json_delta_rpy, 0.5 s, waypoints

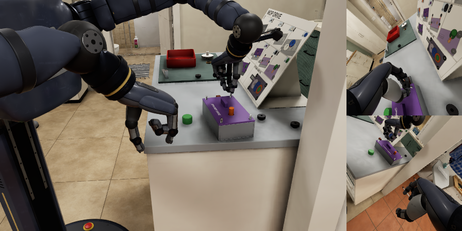R 452 -107 1006, 0 0 -100, 69 72 0, 27, tips 15 17 124, 15 75 125, 6 43 74, -10 41 66, -21 39 59. L 517 314 965, 0 0 -100, 61 -79 0, 15, tips 15 -31 124, 24 -60 125, 6 -61 125, -11 -43 55, -22 -42 50. Base. Camera 655 -510 1286, -34 83 -45, 93 35 -4

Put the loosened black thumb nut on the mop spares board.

{"right": {"position": {"x": 0.0, "y": -0.1, "z": -0.1}, "thumb": {"thumb_x": -0.1, "thumb_y": 0.1, "thumb_z": 0.0}, "index": {"index_x": 0.0, "index_y": -0.2, "index_z": 0.0}, "middle": {"middle_x": 0.0, "middle_y": 0.3, "middle_z": -0.2}, "little": {"little_x": 0.4, "little_y": -0.8, "little_z": -0.5}}, "left": {"position": {"x": -16.1, "y": 38.5, "z": 13.7}, "rotation": {"roll": 0.0, "pitch": 0.1, "yaw": -6.5}, "grip": 0.01, "thumb": {"thumb_x": 1.1, "thumb_y": -12.5, "thumb_z": -3.8}, "index": {"index_x": -1.2, "index_y": 5.8, "index_z": -1.9}, "middle": {"middle_x": 0.0, "middle_y": 7.0, "middle_z": -3.0}, "ring": {"ring_x": -0.2, "ring_y": -0.3, "ring_z": -0.4}, "little": {"little_x": 0.6, "little_y": 0.5, "little_z": 0.4}}, "base": {"forward": 0.0, "left": -0.2, "turn_left": 0.0}}
